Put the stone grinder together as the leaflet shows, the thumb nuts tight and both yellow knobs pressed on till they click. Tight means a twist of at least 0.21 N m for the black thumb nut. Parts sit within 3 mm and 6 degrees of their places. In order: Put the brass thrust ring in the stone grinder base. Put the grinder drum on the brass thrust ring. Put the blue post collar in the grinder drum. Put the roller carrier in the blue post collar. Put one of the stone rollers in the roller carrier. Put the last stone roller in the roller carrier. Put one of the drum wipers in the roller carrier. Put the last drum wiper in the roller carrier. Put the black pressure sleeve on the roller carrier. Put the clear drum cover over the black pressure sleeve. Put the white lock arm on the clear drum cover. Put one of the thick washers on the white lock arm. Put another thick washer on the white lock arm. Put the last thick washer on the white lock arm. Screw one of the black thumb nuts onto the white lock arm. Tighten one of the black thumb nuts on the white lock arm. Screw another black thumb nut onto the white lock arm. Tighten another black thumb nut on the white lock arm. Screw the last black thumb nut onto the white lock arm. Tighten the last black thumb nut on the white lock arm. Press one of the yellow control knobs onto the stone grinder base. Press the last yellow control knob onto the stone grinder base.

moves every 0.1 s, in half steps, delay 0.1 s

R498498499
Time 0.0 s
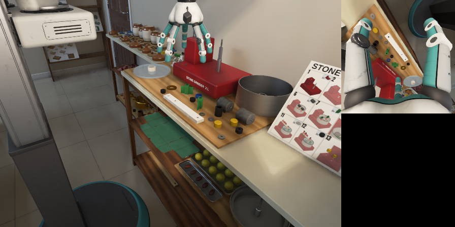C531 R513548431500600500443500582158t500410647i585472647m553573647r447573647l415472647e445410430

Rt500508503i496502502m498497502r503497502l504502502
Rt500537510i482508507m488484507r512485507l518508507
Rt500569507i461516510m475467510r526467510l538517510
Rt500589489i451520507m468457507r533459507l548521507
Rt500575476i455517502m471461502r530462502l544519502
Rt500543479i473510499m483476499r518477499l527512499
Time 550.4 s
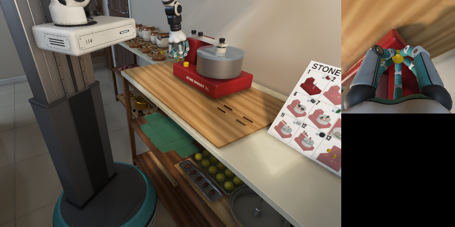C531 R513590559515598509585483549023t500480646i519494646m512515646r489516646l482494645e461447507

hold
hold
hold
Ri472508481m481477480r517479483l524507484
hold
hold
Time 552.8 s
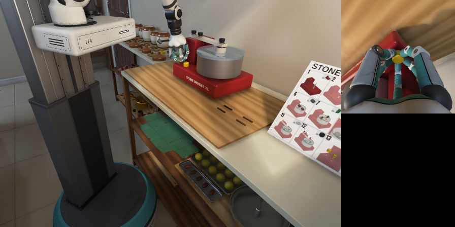C531 R513595559515598509585483550023t500481645i518495645m511516646r488516646l482494645e463451509

R497500497
R497492497
R498492499t501519489r520479481l524508485
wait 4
Rt500510495i485503493m490487492r511488492l513504493
Rt500501500i499500500m500499500r500499500l501500500
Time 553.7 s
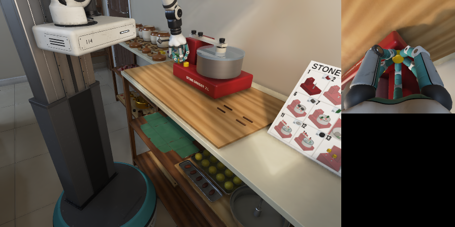C531 R513595559515599509585483550024t500481645i519495645m511516646r488516646l482494646e463450509

Rt500499500i500500499m500501500r500501500l499500500
Ri500500499m500500499r500500499
R498496499t500499499i500500499m500500499r500500499l500500499
Ri500500499r500500499l500500499
Rt500497499i502499499m501501499r499502499l498499499
Rt500498500i502499500m501502499
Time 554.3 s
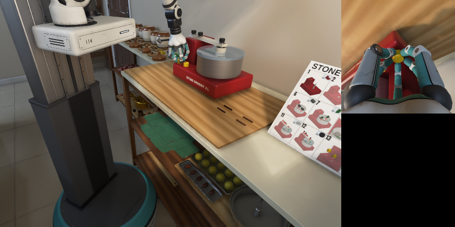C531 R513594559515598509585483550029t500479645i521495645m513519647r486519647l479494646e463450509

Rt500499500m501501500
Rt500499501i501499501m502502500l498499501
Ri502499501l498499501
Rt500498501i502499501
Ri502499501
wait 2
R499478498t500495500i504498500m503503500r497504500l496499500
R499454498t500492500i507497500m505506500r495507500l492497500
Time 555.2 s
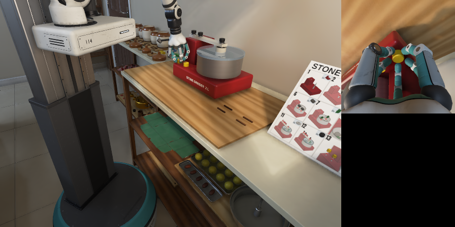C531 R513594559515598509585483550035t500475646i525493647m515521646r485520646l476492646e463450509

R498428499t500490500i510496500m506508500r494509500l490497500
R498410499t500489500i511496500m507509500r492512500l489496500
R500398500t500489500i511496500m507509500r490515500l489496500
R502394499t500491500i509497500m506508500r490516500l490497500
R503398489r493513500
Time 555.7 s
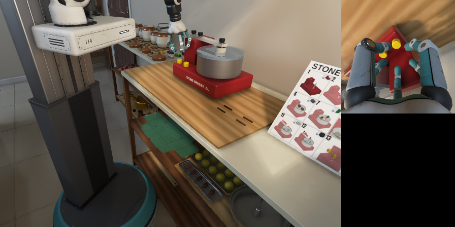C531 R512575559515598509585482549062t500460646i537488647m523532646r476530646l463488646e456439501

R505404474
R504418449r501499501
R505428430r503496501
R506438419
R504444420r502497500
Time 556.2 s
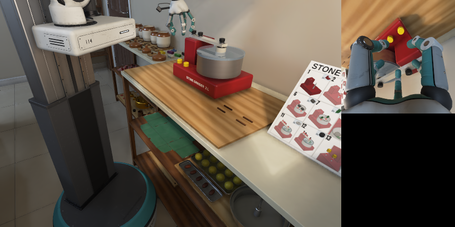C531 R514552549515598509585482550077t500455646i543486647m527537646r471540647l457486646e447427487

R503452431
R503460445
R502472462
R501482475
R500492485
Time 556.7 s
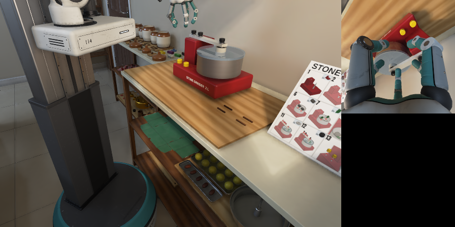C531 R515540533515598509585482550075t500455646i543486647m527537646r473537647l457486646e439421475

hold
hold
hold
hold
hold
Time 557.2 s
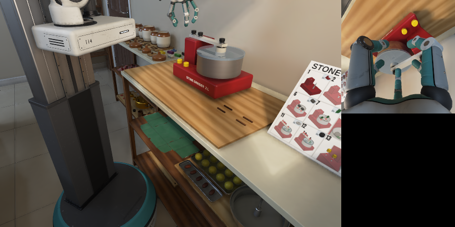C531 R516539531515598509585483550075t500455646i543486647m527537646r473537647l457486646e439420474

hold
hold
hold
hold
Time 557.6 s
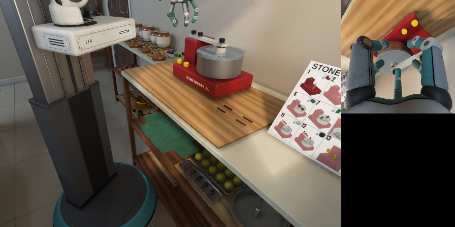C531 R515539531515598509585483550075t500455646i543486647m527537646r473537647l457486646e439420474

R498498499
done
